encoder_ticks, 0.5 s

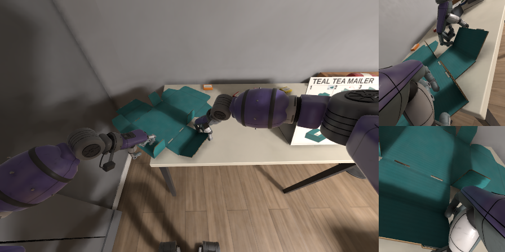R joints 105 32 -105 89 67 -48 30, 527 -69 16, -19 -14 -97, 77 59 -24, 27, tips 19 18 106, 16 76 107, 6 42 75, -10 40 66. L joints 35 58 -29 120 56 -47 -3, 436 184 44, 9 -8 -99, -73 67 -12, 27, tips 17 -18 106, 16 -76 108, 6 -43 74, -10 -40 66. Torso joints 423. Base. Head 0 50. Camera 166 0 520, 64 0 -77, 0 -100 0
3238,2411,853,3066,2810,1501,2394,27,19,18,106,16,76,107,6,42,75,-10,40,66,2448,2712,1718,3418,2681,1512,2016,27,17,-18,106,16,-76,108,6,-43,74,-10,-40,66,423,0,0,2048,2048,2616

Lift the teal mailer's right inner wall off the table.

3215,2399,850,3038,2800,1517,2387,26,16,19,106,17,74,107,6,43,73,-11,40,66,2452,2711,1716,3414,2685,1508,2013,27,17,-17,106,16,-77,108,6,-43,74,-10,-41,66,423,0,0,2048,2048,2616
